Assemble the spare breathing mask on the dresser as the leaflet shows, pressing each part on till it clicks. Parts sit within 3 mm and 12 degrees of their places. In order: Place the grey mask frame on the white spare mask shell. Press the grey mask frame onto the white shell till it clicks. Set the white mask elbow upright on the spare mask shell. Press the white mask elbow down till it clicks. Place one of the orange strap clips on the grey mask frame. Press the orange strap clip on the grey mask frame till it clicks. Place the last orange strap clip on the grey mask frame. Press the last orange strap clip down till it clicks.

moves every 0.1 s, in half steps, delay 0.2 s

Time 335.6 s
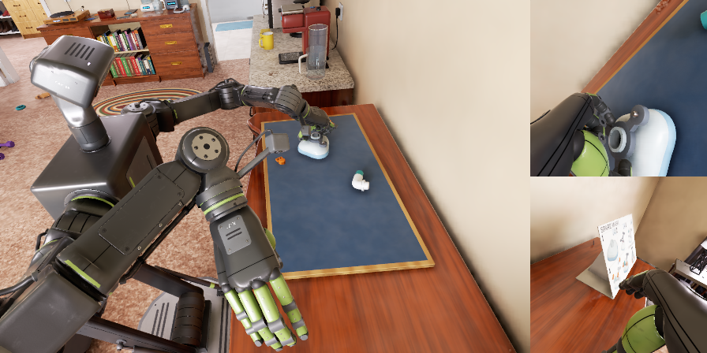C540 R502600303535593486520478404096t515488623i521606624m504606625r487607622l472604602e431575276 L534650467492595531404502472034t515486610i515419611m506455563r490457556l478459551e463620500

L497500506458486496500t501500500m500500506l500501503
L497502504474490499500m500500506r500500504
Ll500500502
Lr500500502
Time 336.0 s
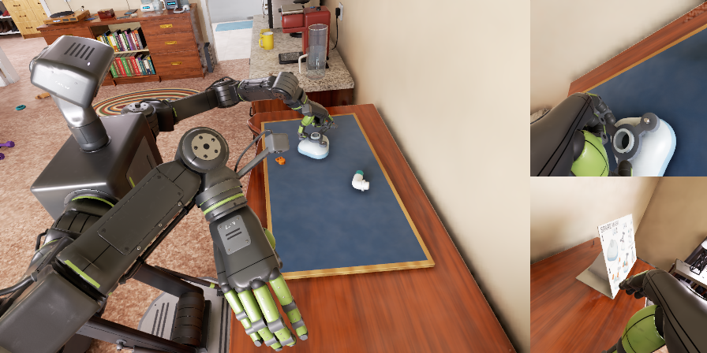C540 R502600303535593486520478404096t515488623i521606624m504606625r487607622l472604602e431575276 L534647466495600502407496463035t515487610i515419611m506456569r490459562l479460556e459621505

Lr500500502
Lt501495496i501505496l501501503
L498500500
L498502500
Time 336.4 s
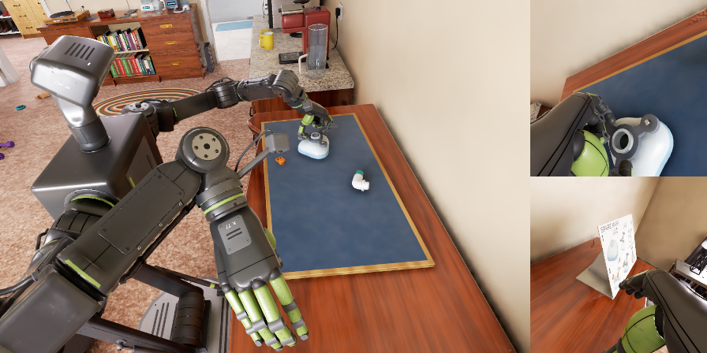C540 R502600303535593486520478404096t515488623i521606624m504606625r487607622l472604602e431575276 L534647466495600498408495462034t515487610i515419611m506456574r490459565l478460557e458622505

L498504500t501496499i501504500
Lt500498500i500502500l500500499
L498502502t500497500i500503500l500499500
L498504502i500503499l500500499
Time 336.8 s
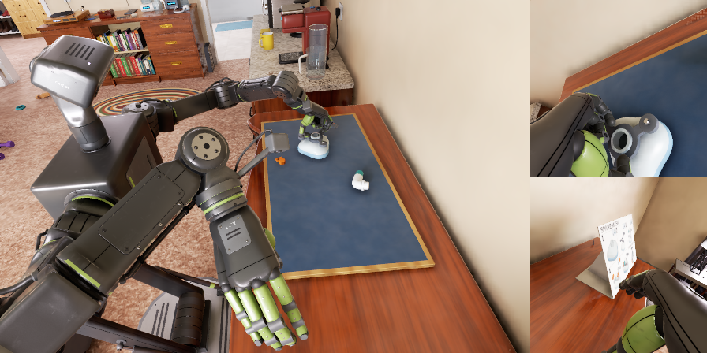C540 R502600303535593486520478404096t515488623i521606624m504606625r487607622l472604602e431575276 L534648466495600498408495462026t516482606i516425607m506456574r490460566l479461560e458622505

L498506500i500501500l500500501
L498506500t500498499i500503499l500500499
L498512500t501500500i500500501l500500501
L498520500i500499501
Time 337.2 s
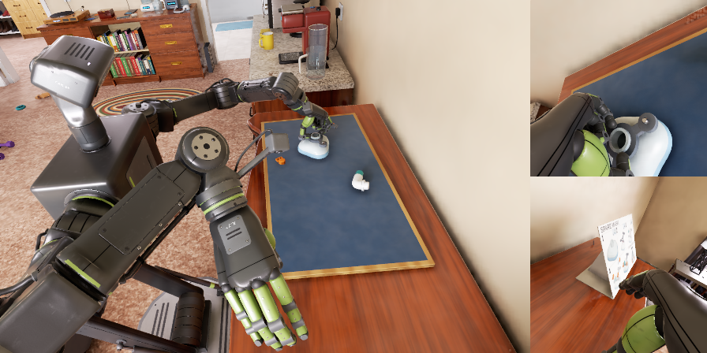C540 R502600303535593486520478404096t515488623i521606624m504606625r487607622l472604602e431575276 L535649466495600498408495462022t516479606i517428607m506456574r490460566l479461559e458623505

L496526499
L496534499500502502500t500501501i499497503
L496540499
L496544499i499497504l500500499
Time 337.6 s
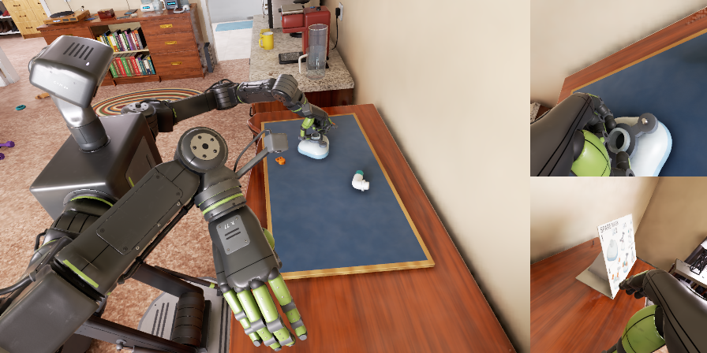C540 R502600303535593486520478404096t515488623i521606624m504606625r487607622l472604602e432575276 L535650466497600498408497462021t517478605i517429605m506456574r490460566l479461560e458624506

L496546499i499497505
Lt500501502i499497504
Lt500497501i500502502m500500499r500500499l501500499
Lt500494500i500506501m500500497r500500497l501500497
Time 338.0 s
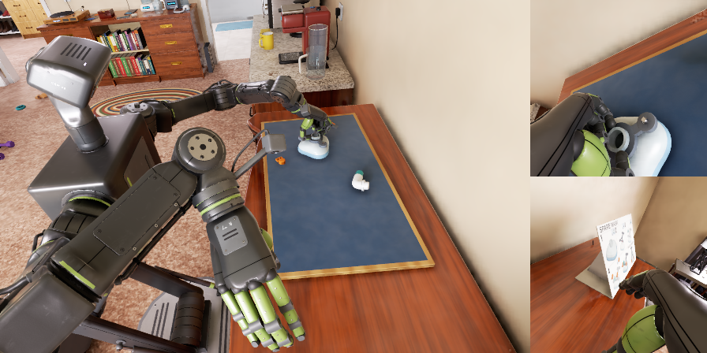C540 R501600303535592486519478404096t515488623i521606624m504606625r487607622l472604602e432575277 L535650466499600498408498462020t517477605i517428605m506456574r490460566l478461560e457624506

L498544502t501492500i501507501r500500498l501500498
L498536502501500506500t502497507i500502509m500500499
L500522500499500504500t502510517i498487519m500501502r500500501l500500501
L504502489498496500500t499525520i497474521m500500503r500500502l500500502
L509490473497488495500t498529515i498472516
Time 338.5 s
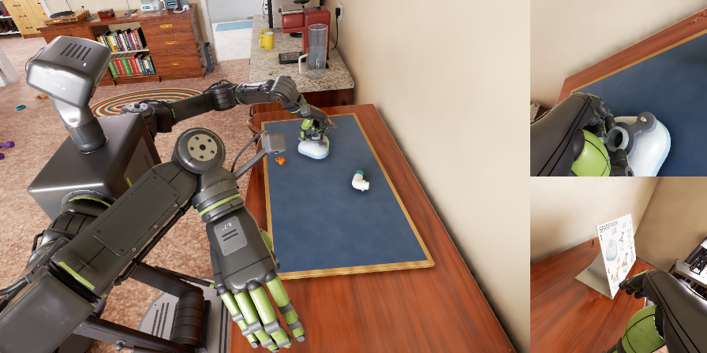C540 R501600303535592486519478404096t515488623i521606624m504606625r487607622l472604602e432575277 L535650466499600498408498462017t516475604i518431605m506456571r490460564l479461557e457624506

L523492441490474486500t498533506i499469507m500500501r500500502
L540490414482458476500t500514500i501477499l500500501e551506436
L546476395475448471500t500503500i500495499e558506417
L541480388469442468500t501497501i500502500e559510401
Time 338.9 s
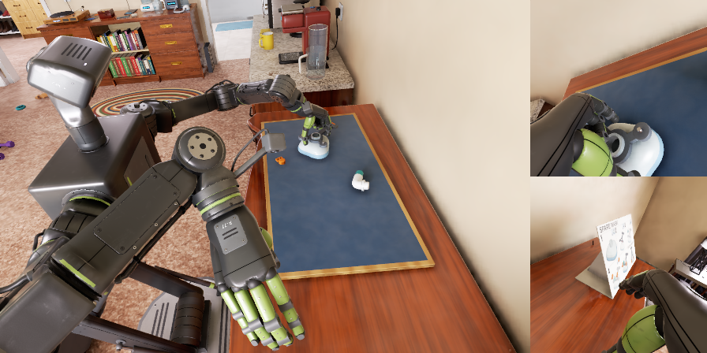C540 R501600303535593486519478404096t515488623i521606624m504606625r487607622l472604602e431575277 L537646460506600495412503453056t515501624i515406626m506456574r490460566l479461559e461624502

L539494387465444469500i500505501e550518395
L537504397466450473500t500498500
L531512422473462481500
L521512451480476488500
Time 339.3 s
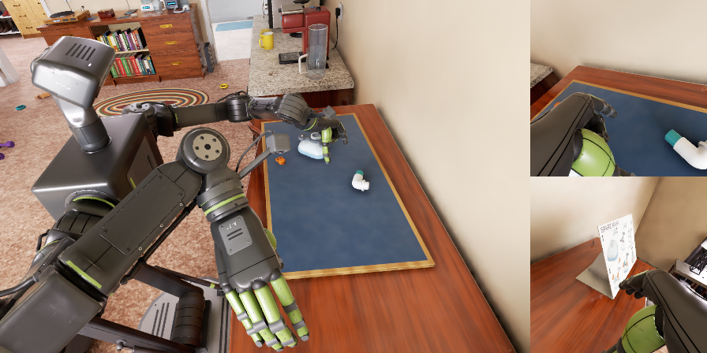C540 R502600303535593486519478404096t515488623i521606624m504606625r487607622l472604602e431575276 L548643436533593481439505421060t515504625i515402625m506457574r490460566l479461560e473626482

L510506479489488494500
L501500496
hold
hold
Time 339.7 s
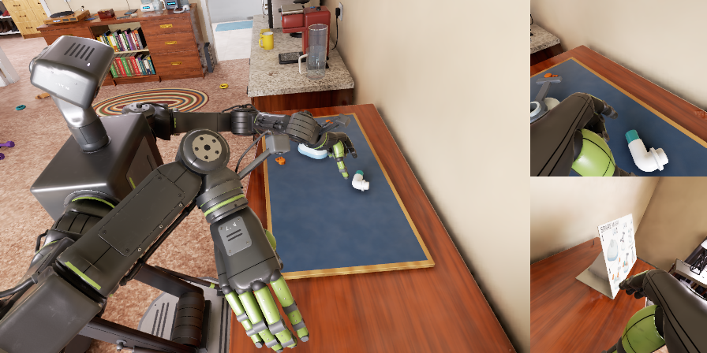C540 R502601303535593486520478404096t515488623i521606624m504606625r487607622l472604602e431575277 L554645423546586476457498410059t515503624i515403626m506457574r490460566l479461560e476630469

L509494494
L523494486
L528496483
L523500486500498500500
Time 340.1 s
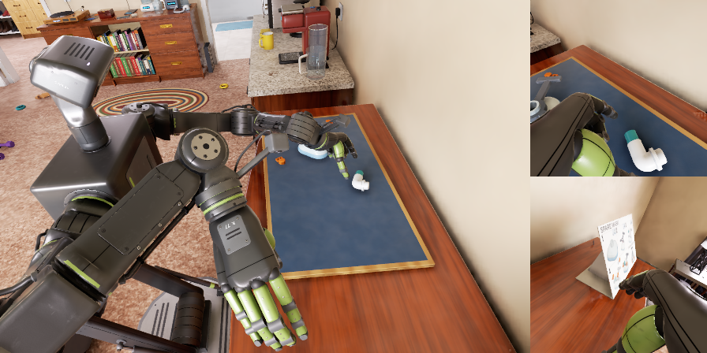C540 R502600303535593486520478404096t515488623i521606624m504606625r487607622l472604602e431575276 L554645423546585476457498410059t515503624i515403626m506457574r490460566l479461560e477629468

L511500494
L502498500
hold
hold
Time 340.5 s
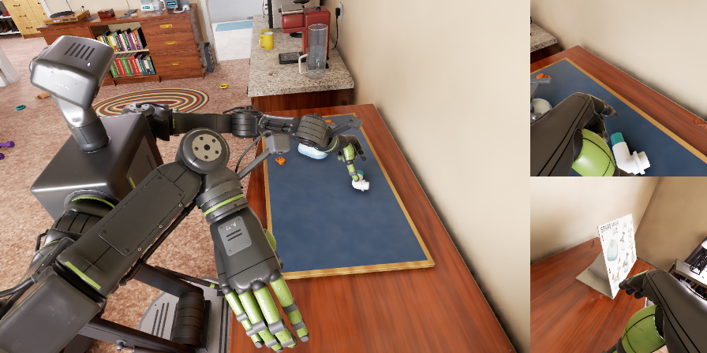C540 R502601303535593486519478404096t515488623i521606624m504606625r487607622l472604602e431575276 L560645419546586476457498410059t515503624i515403626m506457574r490460566l479461560e478627462

hold
hold
L498512502
L498528502
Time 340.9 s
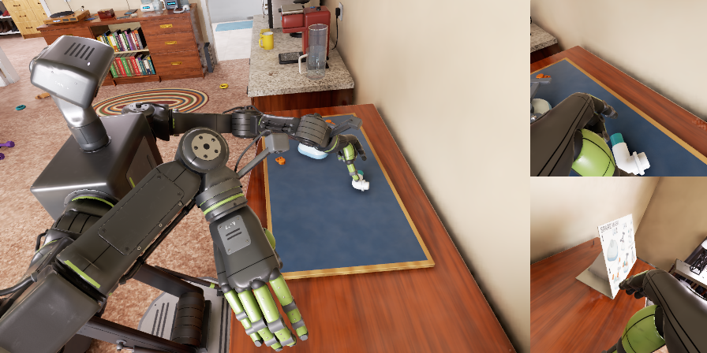C540 R502600303535593486520478404096t515488623i521606624m504606625r487607622l472604602e431575276 L560645419546586476457498410059t515503624i515403626m506457574r490460566l479461560e478627462

L498544502498498500500
L498548502e493524503
L500538502e495514503
L497522504
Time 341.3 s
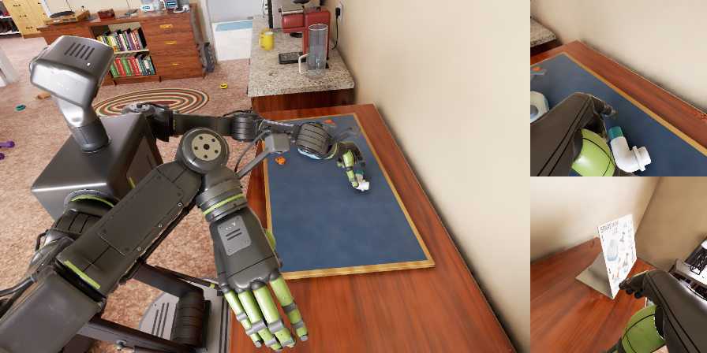C540 R502600303535593486520478404096t515488623i521606624m504606625r487607622l472604602e431575276 L560652419546585476458497409059t515503624i515403626m506457574r490460566l479461560e477631462

hold
L498500502
hold
hold
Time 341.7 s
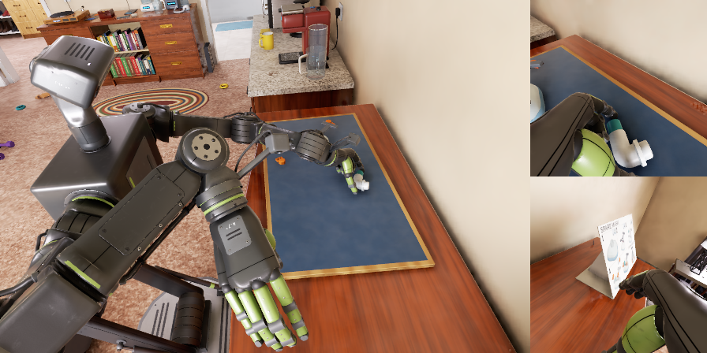C540 R502600303535593486520478404096t515488623i521606624m504606625r487607622l472604602e431575276 L560657419546585476458497409059t515503624i515403626m506457574r490460566l479461560e477633463

hold
hold
L497496504
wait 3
Lt500494500i500504499
L497498504
Li500504500
Lt500496497i499506496
Lt500495493i500507494
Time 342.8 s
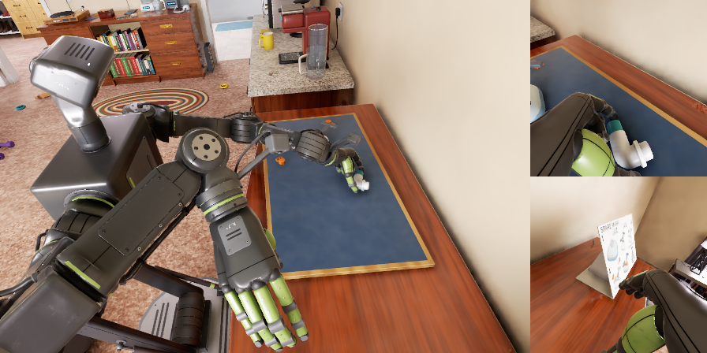C540 R502601303535593486520478404096t515488623i521606624m504606625r487607622l472604602e431575276 L560657419546585476458497409051t515498624i515407625m506457574r490460566l479461560e477633463

Lt500495493i500506493
Li500503494
Lt500495504i500505502r500500499l500500499
Lt501491506i501511503m500500497r500500497l500500497
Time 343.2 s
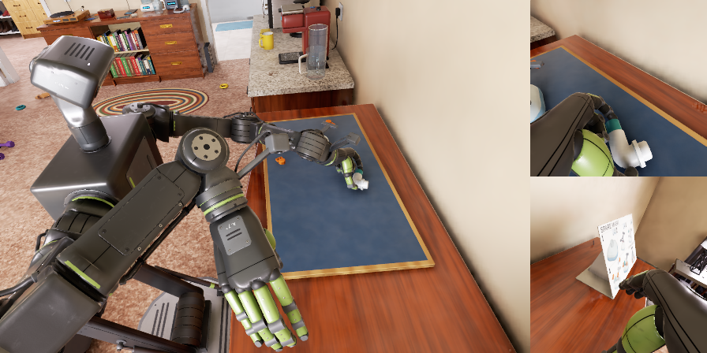C540 R502600303535593486520478404096t515488623i521606624m504606625r487607622l472604602e431575276 L560657419546585476458497409044t515493618i515413619m506457574r490460566l479461560e477633463

Lt501485505i501516503l501500497
Lm500500497r500500497
Lt501483497i501515496m500500497r500500497l501499497
Lm500500497
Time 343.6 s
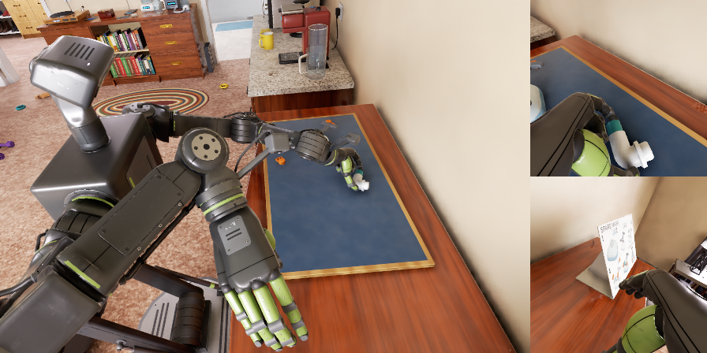C540 R502600303535593486520478404096t515488623i521606624m504606625r487607622l472604602e431575276 L560656419546585476458497409042t515493623i515415622m506456571r490460564l479461557e477633463

Lm500500497r500500497
Lm500500497r500500497l500500498
hold
L497492504500502498500t500486497m500500497r499499497l500500498
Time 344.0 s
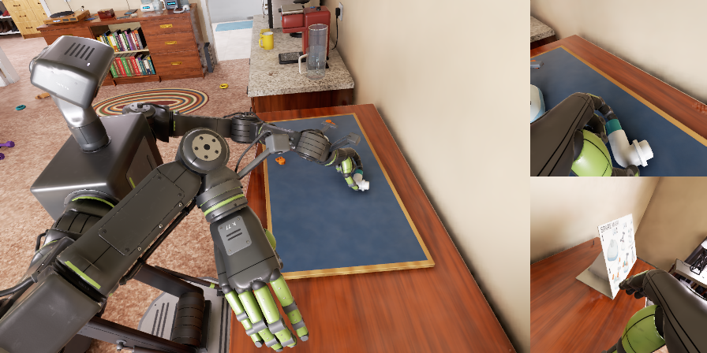C540 R502601303535593486520478404096t515488623i521606624m504606625r487607622l472604602e431575276 L560657419546585476458497409041t516491622i515414620m506456568r491460560l479460554e477633463

L497484506503506496500
L494466509507516493500m500500497l500499498
L489450514513530486500
L484444521520544479500t499486498m500499498r500499499l500499499
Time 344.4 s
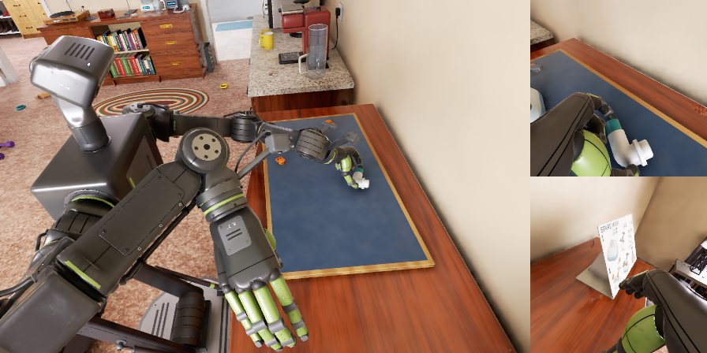C540 R502601303535593486520478404096t515488623i521606624m504606625r487607622l472604602e431575276 L560655420547585476455499411041t516491622i515414619m506456565r490459558l479460552e477633464

L478448529529552477500
L476456532535556478500e469484592
L476464530538556481500r500499499l500499500e465478587
L476472530540556483500e463476579
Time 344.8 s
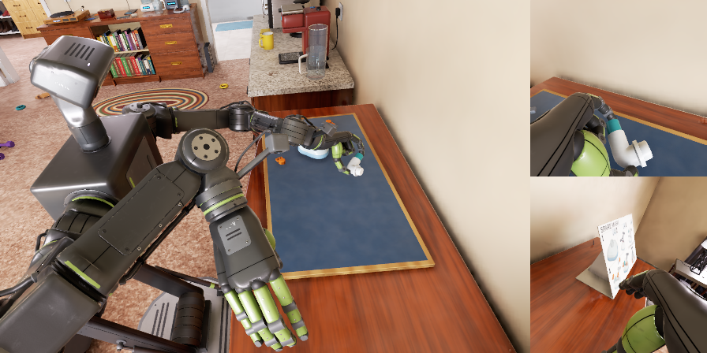C540 R502600303535593486520478404096t515488623i521606624m504606625r487607622l472604602e431575276 L557644424550582474430522432042t515492621i515414619m506455563r490458557l478459551e473631478

L476474530543554486500e460472574
L476476532545554490500
L476478532544554492500
L476480532544556494500
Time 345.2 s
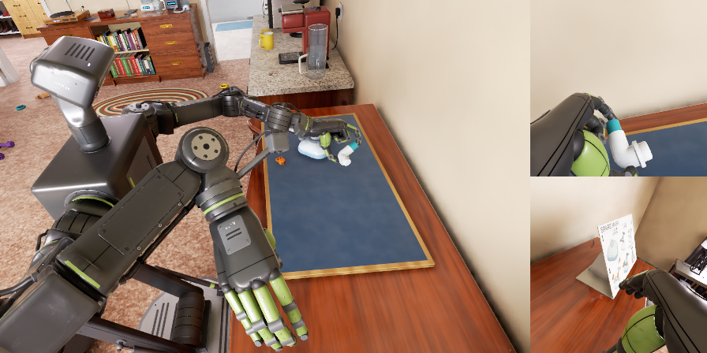C540 R502600303535593486520478404096t515488623i521606624m504606625r487607622l472604602e431575276 L552638431550584480414546476042t514492621i515415619m506455563r490458556l478458551e465626496

L478482530544556494500
L478484530542558494500
Re502500500 L476486532540560493500e460450537
Re502500500 L476486532532558490500e462450531
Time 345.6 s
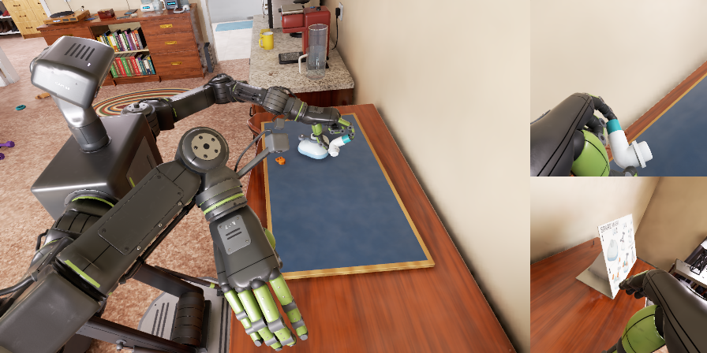C540 R502600303535593486520478404096t515488623i521606624m504606625r487607622l472604602e431575276 L548635438548587488417549528042t514492621i515415619m506455563r490458556l478458551e457618508

L478488530525552488500
L478492529521548488500t502484499i501515499r500499500
L479494527517548483500
Re502500500 L481494527514548480500e483540513
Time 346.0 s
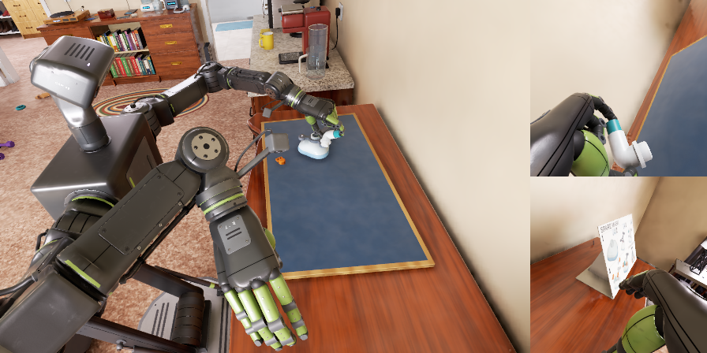C540 R502600303535593486520478404096t515488623i521606624m504606625r487607622l472604602e432576276 L543633444549586488440544567042t514492621i515415619m506455563r490457556l478458551e448609515

L478496529513548476500e486560508
L476498530512552470500e489570502
L473500534511556461500
L473500534511556453500
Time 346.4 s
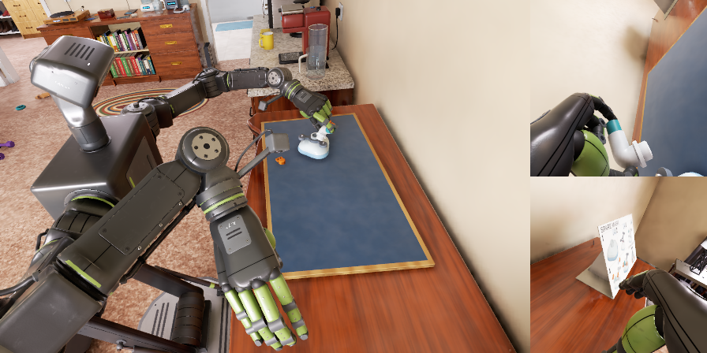C540 R502600303535593486520478404096t515488623i521606624m504606625r487607622l472604602e432576276 L539632450557579478475542587042t515492621i514415620m506455563r490457556l478458551e444616518

L476500532511552449500
L476506530514548448500
L476510528518544446500
L479514527522538447500
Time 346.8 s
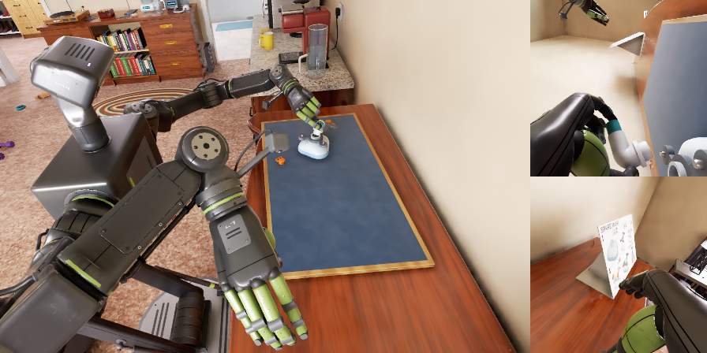C540 R502600303535593486520478404096t515488623i521606624m504606625r487607622l472604602e432576276 L535631457568560459524535591042t515493621i514415620m506455563r490457556l478458551e441627518

L481516523523532451500
L485514515521524463500e498500502
L490510508516514479500
L495504503508506489500
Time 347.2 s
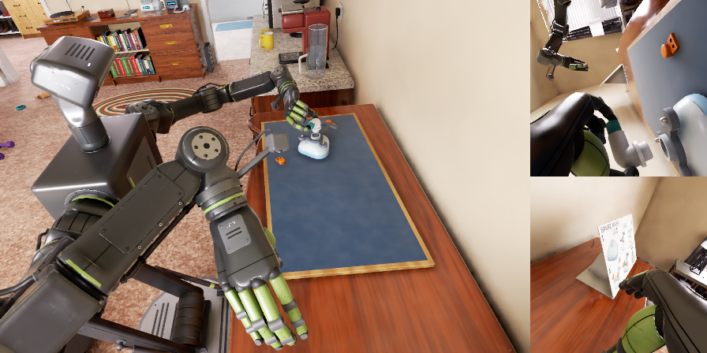C540 R502600303535593486520478404096t515488623i521606624m504606625r487607622l472604602e432576276 L531634462575540447555507583042t515492621i514415620m506455563r490457556l478458551e440632518

hold
hold
hold
L498498500
hold
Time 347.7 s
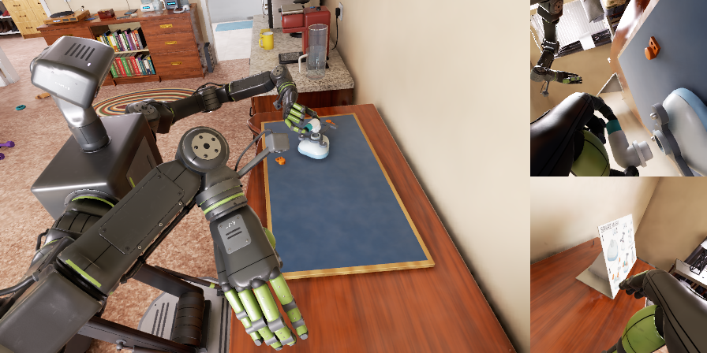C540 R502600303535593486520478404096t515488623i521606624m504606625r487607622l472604602e432576276 L530635462575538446559498581042t515492621i514415620m506455563r490457556l478458551e440631518

L498498498
hold
L496498497
hold
L498498500
L498500500504500503500
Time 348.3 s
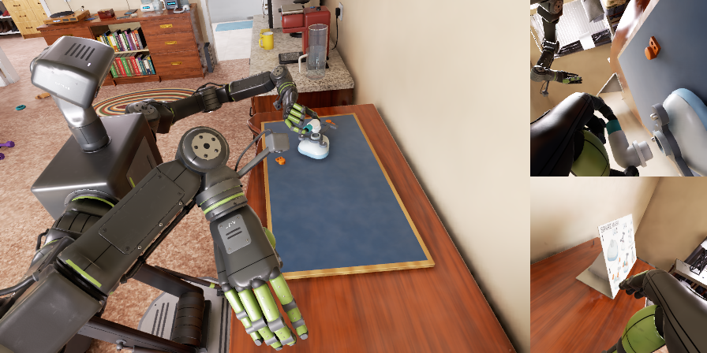C540 R502600303535593486520478404096t515488623i521606624m504606625r487607622l472604602e432576276 L530635462575538446559499581042t515492621i514415620m506455563r490457556l478458551e440631518

L500502498513502508500
L501504494520504514500
L501504492523504517500
L501506494522502514500
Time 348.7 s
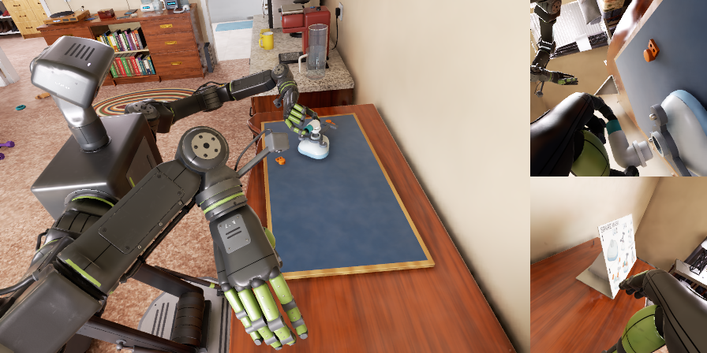C540 R502600304535593486520478404096t515488623i521606624m504606625r487607622l472604602e432576276 L531636462573544448560496580042t515492621i514415620m506455563r490457556l478458551e441630517

L499510496513502508500
L498512498
L501508496
L503504493
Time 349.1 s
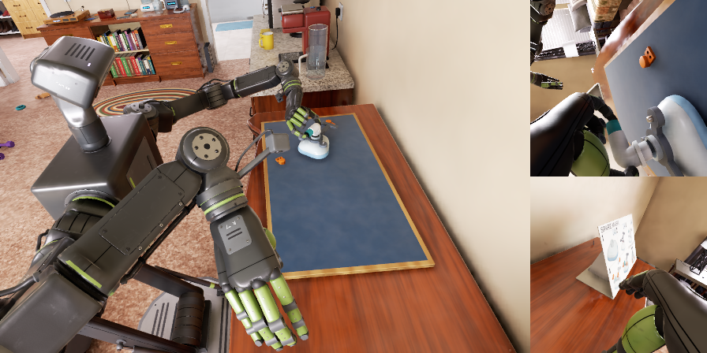C540 R502600303535593486520478404096t515488623i521606624m504606625r487607622l472604602e432576276 L531638461568556452562492578042t515492621i514415620m506455563r490457556l478458551e446627515

L503502494496500497500t500484498i502515499
L500502498491500494500
L495504503484500487500
L491506506479500484500
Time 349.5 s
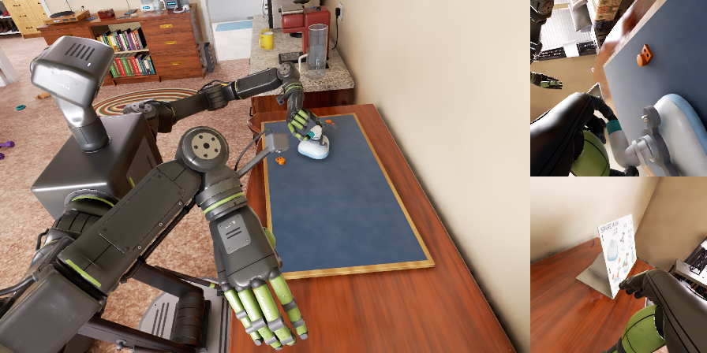C540 R502600303535593486520478404096t515488623i521606624m504606625r487607622l472604602e432576276 L532640460568554451562493578042t515492621i515415620m506455563r490457556l478458551e446628514

L493504507486500489500
hold
hold
hold
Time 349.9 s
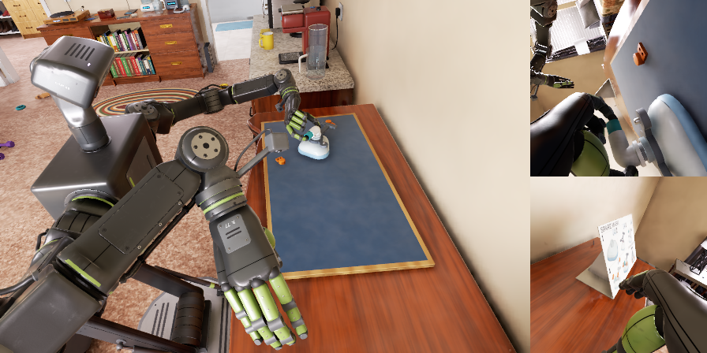C540 R502600304535593486520478404096t515488623i521606624m504606625r487607622l472604602e432576276 L531640461572543446561496579042t515492621i515414620m506455563r490457556l478458551e442632516

hold
L498498500500498500500t500486498
L498500500500494500500t500493500i500507500
L498502498500492500500t500500501i500500501e488494508
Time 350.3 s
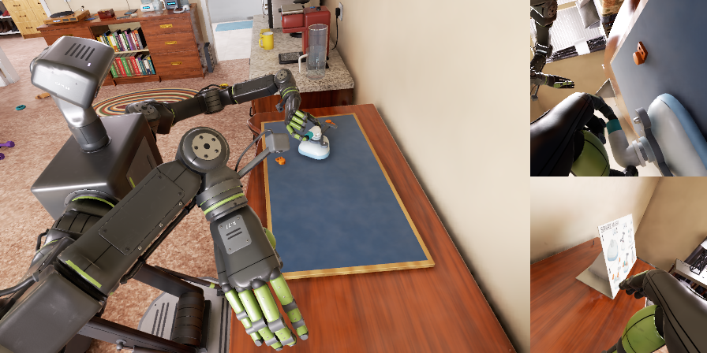C540 R502600303535593486520478404096t515488623i521606624m504606625r487607622l472604602e432576276 L531640461572543446561496579042t515492621i515414620m506455563r490457556l478458551e442632516

L496500499500494500500t500502503i500498504
L494498501500496500500t496503503i500496505
L496498501t495509502i500491504m500501503r500502502l500501502
Lt503510501i500491502m500501507r500502504
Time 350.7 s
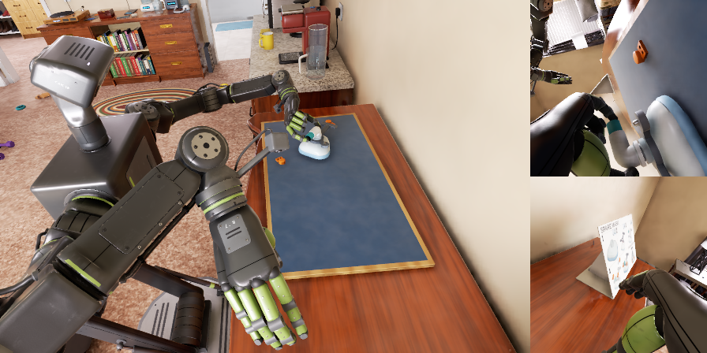C540 R502600303535593486520478404096t515488623i521606624m504606625r487607622l472604602e432575276 L531641461575543449557496582045t515494623i515412623m506455563r490457556l478458551e440631517

L496496501t504508500m500501509r500502507l501502506
Ll500501503
L496494499t500501500m500500505
L498488498502500502500r500500502l501501503
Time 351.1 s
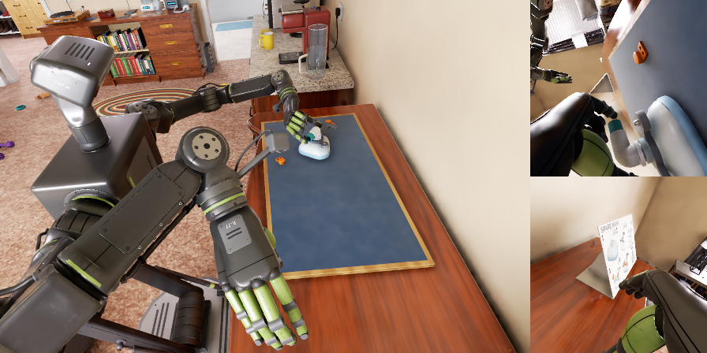C540 R502600303535593486520478404096t515488623i521606624m504606625r487607622l472604602e432576276 L531641461575543450557496582059t515504624i515402626m506457570r490459561l478460555e439631518

L500472498502498511500r500500502
L503456494502492521500m500500501r500500502l501501503
L507452487508484542500
L512458482513476559500r500501501l500500501
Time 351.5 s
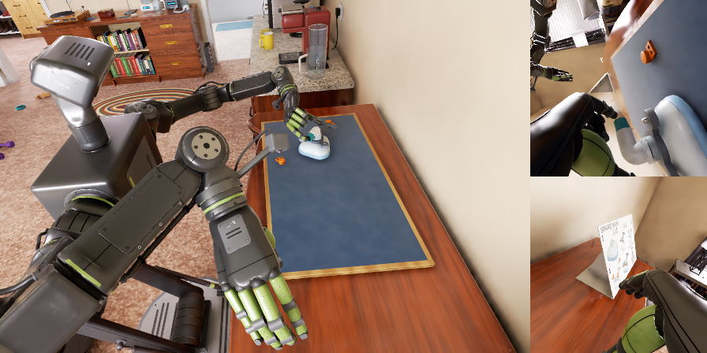C540 R502600303535593486520478404096t515488623i521606624m504606625r487607622l472604602e432576276 L531637461573548451556499583060t515504624i515402626m506457574r490459565l479461558e441630518

L516466479515466564500
L517474477515460562500
L517480475511456561500e548448462
L519486475507452558500
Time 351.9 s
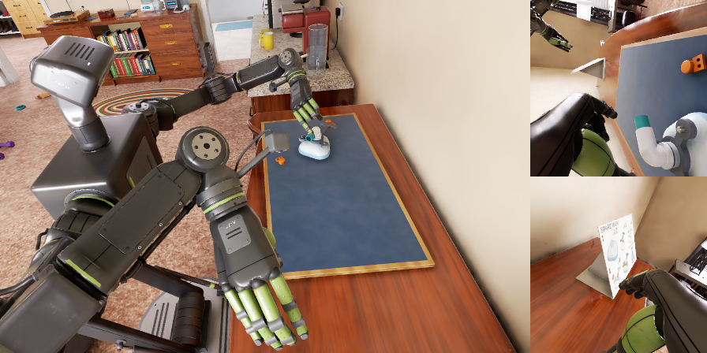C540 R502600303535593486519478404096t515488623i521606624m504606625r487607622l472604602e432576276 L533631459558575467540509591060t515504624i515402626m506457574r490460566l479461559e451621512

L519494477508450556500
L519500477510452557500
L515510483515458550500
L513518486517468540500
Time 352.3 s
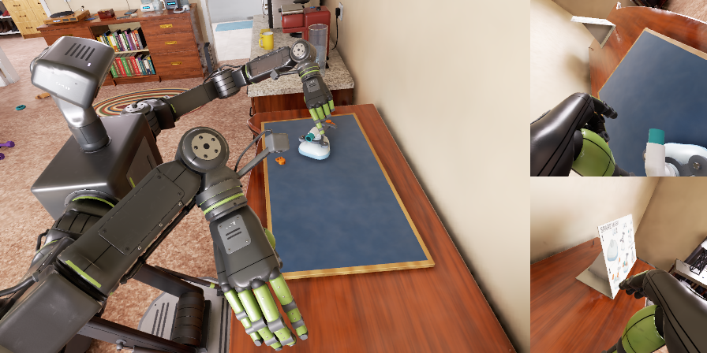C540 R502600303535593486519478404096t515488623i521606624m504606625r487607622l472604602e432576276 L537630454522597490497511599060t515504624i515402626m506457574r490460566l479461559e461611504

L505514493512482523500
hold
hold
hold
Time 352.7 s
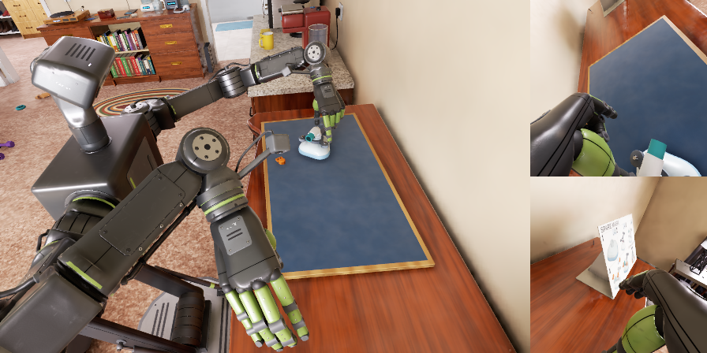C540 R502601303535593486520478404096t515488623i521606624m504606625r487607622l472604602e432576276 L538633452498600502477498597060t515504624i515402626m506457574r490460566l479461559e468606493

hold
hold
L498504502
L495508503
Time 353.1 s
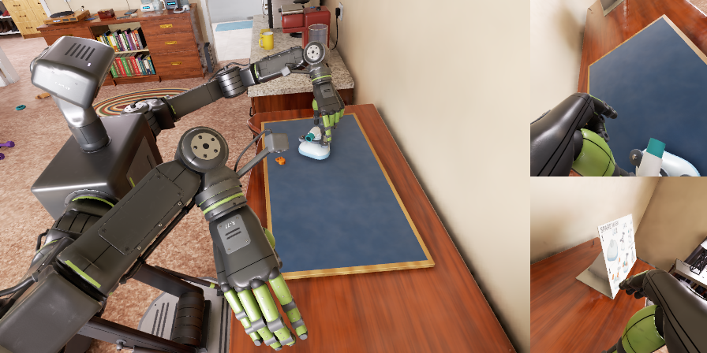C540 R502600303535593486520478404096t515488623i521606624m504606625r487607622l472604602e431576276 L538633452499600502477498597060t515504624i515402626m506457574r490460566l479461559e468606494

L495514503
L496516501
L498518502
L498524502
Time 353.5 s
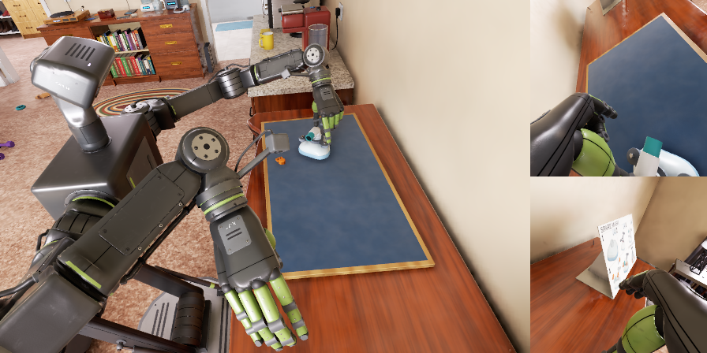C540 R502600303535593486520478404096t515488623i521606624m504606625r487607622l472604602e432576276 L538635452499600502477498597061t514506624i515402626m506457574r490460566l479461559e467607494

L500530502
L499534504t502496501
L501532506t503493502
Lt503491503
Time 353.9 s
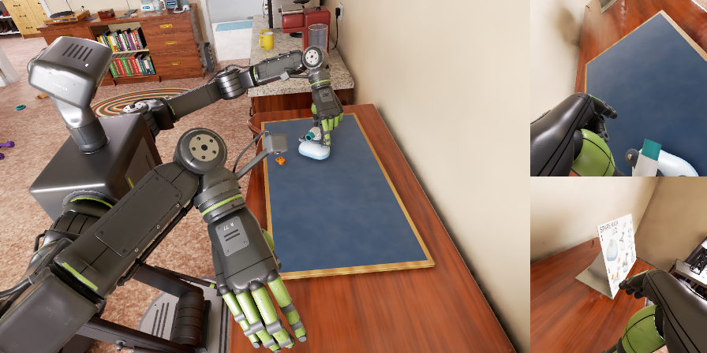C540 R502600303535593486519478404096t515488623i521606624m504606625r487607622l472604602e432576276 L538636452500600503477497597065t513509623i515402626m506457574r490460566l479461559e467608494

Lt504490503
Lt504489503
L501528508t503487502i500505500
L499520506t502485499i500511496e492510511
L497512504494500499500t502485497i500510495e489504514
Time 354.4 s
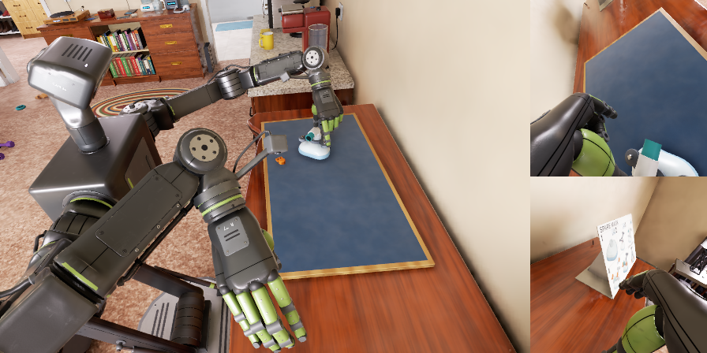C540 R502600303535593486519478404096t515488623i521606624m504606625r487607622l472604602e432576277 L538636451500600505477495597065t513509623i515402626m506457574r490460566l479461559e468608494

L482500501497502495500t502484493i500510487
L460488495498506489500t502484487i501511485
L434494496499508482500t502486486i501510488
L408506503502512476500t502487490i501510494
